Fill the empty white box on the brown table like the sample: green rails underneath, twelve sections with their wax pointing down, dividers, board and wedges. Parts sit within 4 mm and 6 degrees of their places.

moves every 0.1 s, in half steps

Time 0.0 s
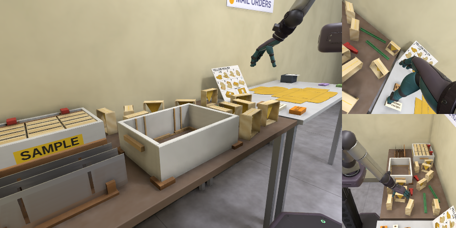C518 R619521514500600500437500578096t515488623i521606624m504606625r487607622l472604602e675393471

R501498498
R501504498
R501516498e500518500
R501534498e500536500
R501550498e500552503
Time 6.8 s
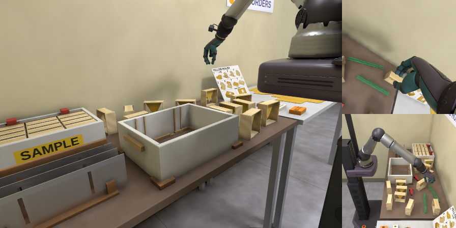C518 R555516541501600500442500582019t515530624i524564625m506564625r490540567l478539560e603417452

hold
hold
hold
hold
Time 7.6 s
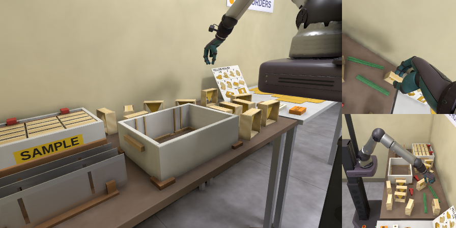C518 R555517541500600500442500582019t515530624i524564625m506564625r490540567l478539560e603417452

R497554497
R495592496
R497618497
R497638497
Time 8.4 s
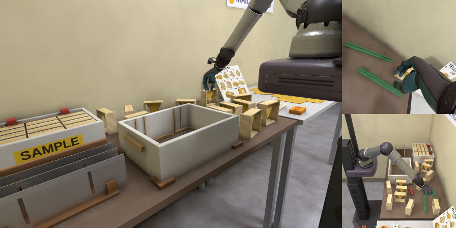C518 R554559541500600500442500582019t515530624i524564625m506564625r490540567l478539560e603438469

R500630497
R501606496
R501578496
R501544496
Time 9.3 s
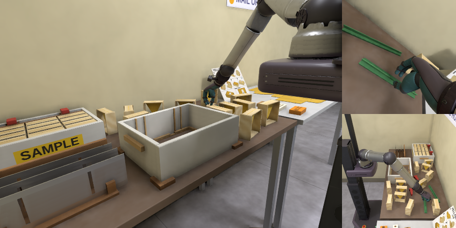C518 R554578541500600500442500582019t515530624i524564625m506564625r490540567l478539560e604456477

R500542497499498502500
R500542497t500505500i500495500m500495500
Rt500505500i500495500m500495500
Rt500504500i500495500m500495500
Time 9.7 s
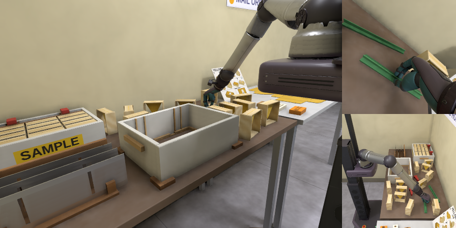C518 R554584541500600499442500581005t515537624i524557626m506557625r490540567l478539560e605462478

Rt500504500i500495500m500495500
R501500498t500505500i500494500m500495500
Rt500505500i500496500m500496500
Rt500505498i499497498m500498498r500500499l500500499
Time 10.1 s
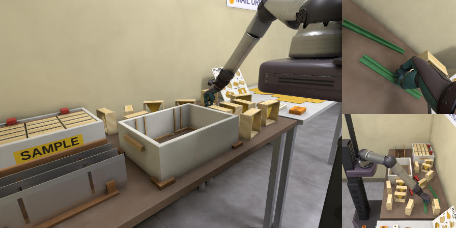C518 R554584541499600500442500581000t515539625i524554626m506553626r490540567l478539560e605462478

Rt501513495i498494497m500495497r500500497l500500498
Rt502520491i497490495m499492495l501500497
Rt502521491m499491495r500500497
Rt502521491i497488495m499490495r500500497l501501497
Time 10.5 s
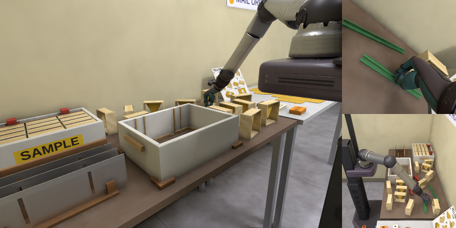C518 R554584541500600500442500581000t515540624i523553625m506553625r490540563l479539557e605462479

Rr500500497
Rr500500497l500500498
Rr500500497l500500498
R501482498
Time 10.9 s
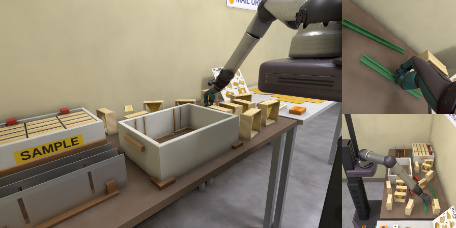C518 R554584541499600499442500581000t515540624i523553625m506553625r490540560l479540554e606462479

R501454498r500501497l500501498
R500414500
R498378499
R498352499r500501499l500501498
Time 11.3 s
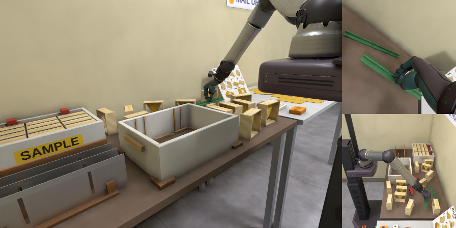C518 R554569542499600500442500581000t515540624i523553625m506553625r490541557l478541552e605452476

R500340497
R496346483500498500500
R487362460499494502500r499501499
R475396425496480502500
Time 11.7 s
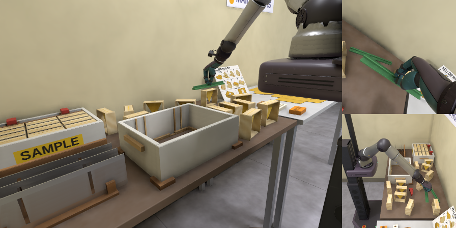C518 R553544538499600500440499580000t515540624i523553625m506553625r490542556l478542551e605432465

R462440391493462505500
R454476363491446508500
R449494351488436511500
R448498349487432512500
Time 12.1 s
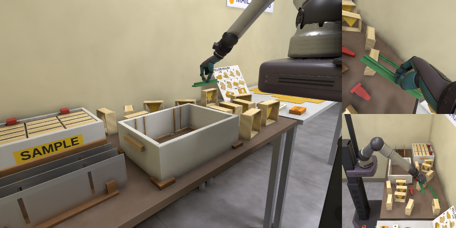C518 R545539515496600494418501558000t515540624i523553625m506553625r489542556l478542551e616427460

R448498352487430512500e563534510
R448498355487430512500e548538515
R448498358487428512500
R450500359487428512500
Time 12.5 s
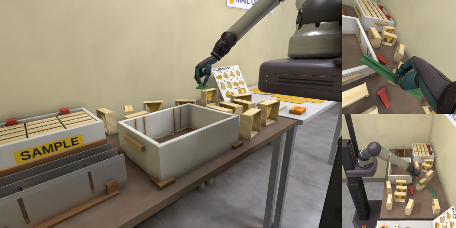C518 R535539490494599484402498520000t515540624i523553625m506553625r489542556l478542551e625432461

R450500359487428512500
R450500359487430512500
R448500355487430512500
R446500351487430512500
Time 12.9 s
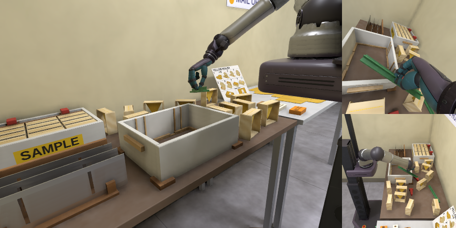C518 R526539466496597475403491478000t515540624i523553625m506553625r489542556l478542551e624440467

R445500350488432511500
R446500351488436511500
R448500355489444509500
R458506377492460506500
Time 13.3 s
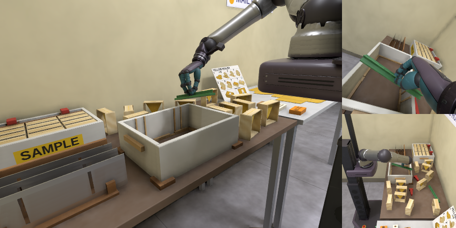C518 R517539440501595468418483446000t515540624i523553625m506553625r489542556l478542551e613447473

R469516410495478503500
R483520446
R494514474499498502500
hold
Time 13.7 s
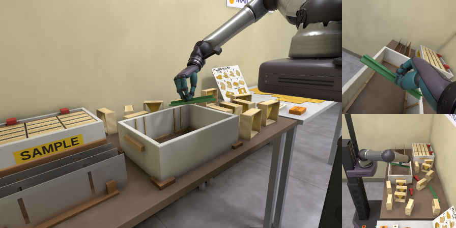C518 R514542431503594467422481441000t515540624i523553625m506553625r489542556l478542551e605451475

hold
hold
Rt501520491r500501500
hold
hold
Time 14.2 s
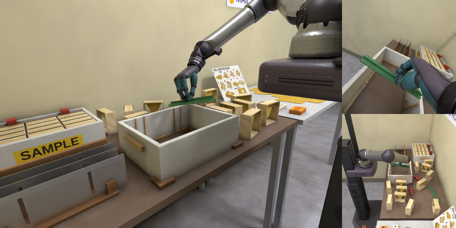C518 R514542431502594467422481441000t515540624i523553625m506553625r490543556l478542551e605451475

hold
R502500501
hold
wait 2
R501522498497500500500t502520492i499489496
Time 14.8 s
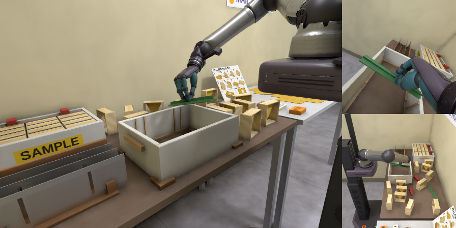C518 R514542431502594467422481441000t515540624i523553625m506553625r490543556l478542551e605451475

R498550499
R498578499496500499500
R498596499497500500500i497491496
R501604498
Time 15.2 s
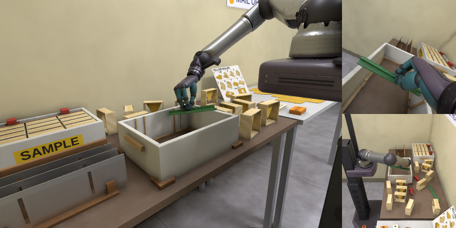C518 R513553431503594465422480441000t515540624i525552625m506553625r490543556l478542551e603461478

R503604497
R503590497
R503572497
R501550498506500502500
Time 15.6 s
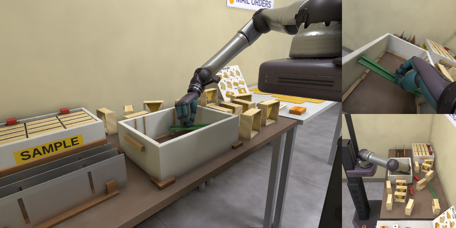C518 R513570431502593464422480441000t515540624i524553625m506553625r490543556l478542551e600474481

R503536497510500506500
R504528495515500513500
R505528494520500517500
R507528495524500518500
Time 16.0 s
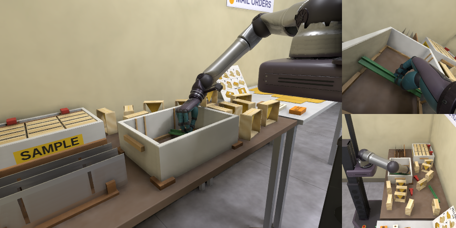C518 R513576431497596472423480440000t515540624i524553625m506553625r490543556l478542551e601477481

R507528495526500519500
R507524495521500515500
R505518497515500513500
R506510500509500508500
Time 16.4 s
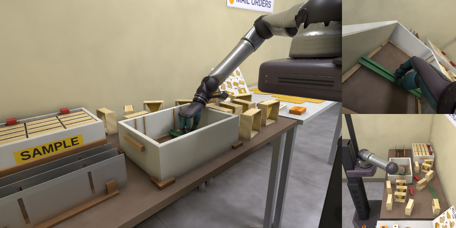C518 R514580431487598484425480437000t515540624i524553625m506553625r490543556l478542551e603479481

R509506502
R507506501505500497500
R504506501508500491500
R500508497512500486500
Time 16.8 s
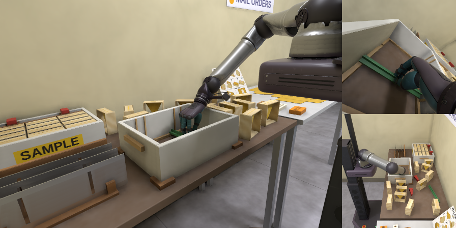C518 R515581431487598488425482437000t515541624i524553625m506553625r490543556l478542551e602477481

R497512495514500481500
R495514493514500481500
R495516493513500482500
R498516496509500489500
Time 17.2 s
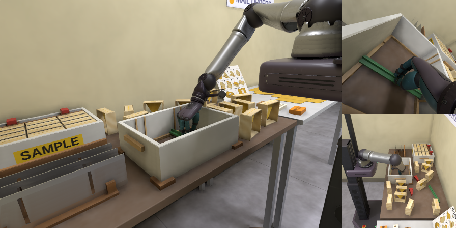C518 R514581431498600495423495436000t515540624i524553625m506553625r490543556l478542551e588466478

hold
hold
hold
R502504501490504502500
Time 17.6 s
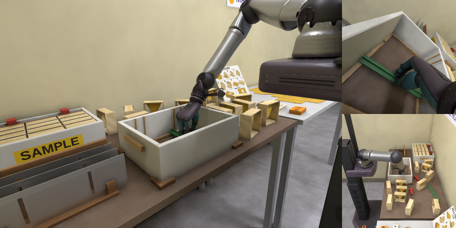C518 R514581430500600497423498436000t515540624i524553625m506553625r490543556l478542551e585463477

R502490504480506504500
R500474506466506503500
R499460507459504499500
R498454509460504492500
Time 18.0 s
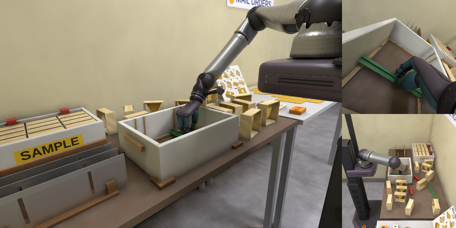C518 R514578431498598481422487439000t515540624i524553625m506553625r490543556l478542551e595471480

R496458507468502485500
R497470503479500487500
hold
hold
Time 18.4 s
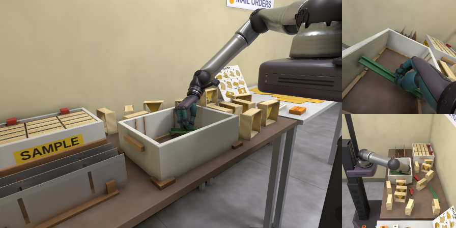C518 R513572431504594467420483442000t515540624i524553625m506553625r490543556l478542551e597472480

hold
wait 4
R501502498
hold
hold
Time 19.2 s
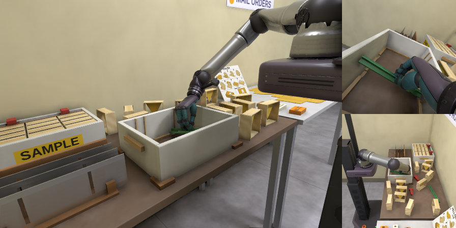C518 R513572431505594467420483442000t515540624i524553625m506553625r490543556l478542551e597473480

Rt503521492i497489496
hold
hold
R503498500499502502500
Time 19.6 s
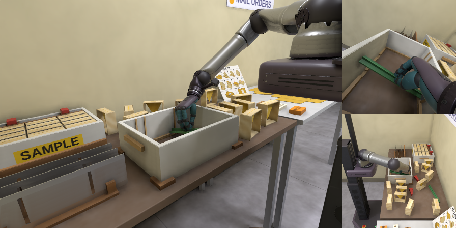C518 R513572431505594467420483442000t515540624i523553626m506553625r490543556l478542551e597473480

R503498500498504506500
R504506498501504508500
R503514497508502509500
R504522495514500512500
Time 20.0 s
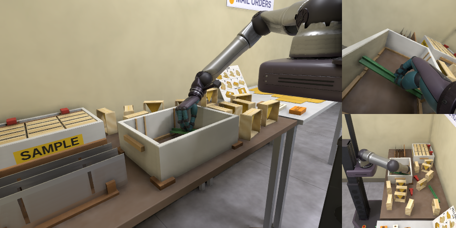C518 R513573431500594467420481443000t515540624i523553626m506553625r490543556l478542551e600475481

R504526493521500515500
R505530494524500518500
R505528494526500519500
R507524495520500517500
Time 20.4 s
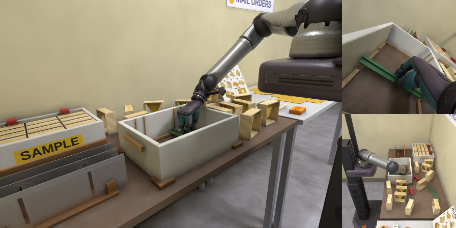C518 R514578431491598480422481441000t515540624i523553626m506553625r490543556l478542551e602477481

R505518497515500513500
R508512499509500508500
R509506502
R507502504505500497500
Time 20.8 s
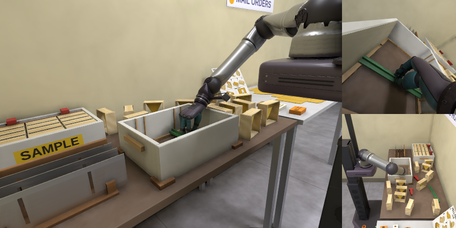C518 R514581431486598487423480439000t515540624i523553626m506553625r490543556l478542551e604479481

R503502500507500492500
R498504496512500486500
R497506495514500481500
R495506493514500481500
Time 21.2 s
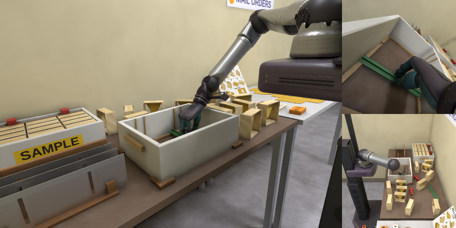C518 R514582431492599492422489438000t515541624i523553626m506553625r490543556l478542551e595472480

R494506495513500482500
R495504496
Rt502520491
hold
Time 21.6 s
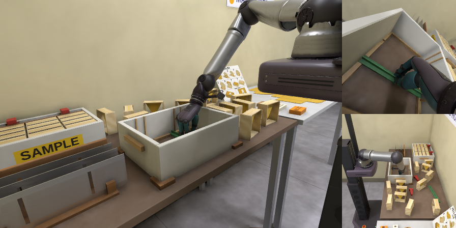C518 R514583430500600497421498438000t515541624i523553626m506553625r490543556l478542551e584464477

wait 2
Rt501510497i499494498m500495498
R501498498t500501500i500501500m500500501
Rt500498500i500502500m500502500
Rt500496500i500504500m500504500
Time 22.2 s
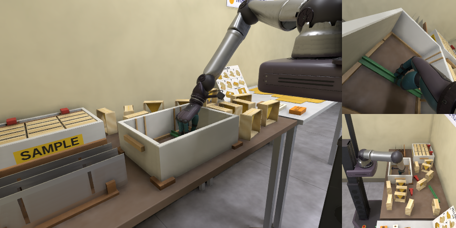C518 R514583430500600497421498438001t515538625i523555626m506555626r490543556l478542551e584464477

Rt500492499i500510499m500509499r500499502l500499501
Rt500491500i500508500r500500504l501497503
Rt500494500i500505500m500505500r500499504l500499504
Rt500499500l501499503
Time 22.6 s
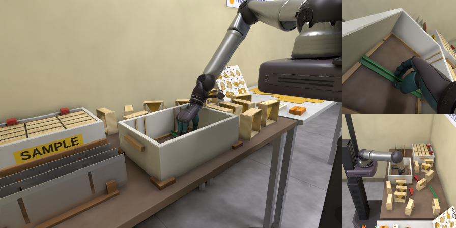C518 R514583430500600497422498438018t515530624i523563626m506563625r490542560l478540554e584464477

Rr500497504l501500505
Rr500498504
R503496500r500499504l500500504
hold
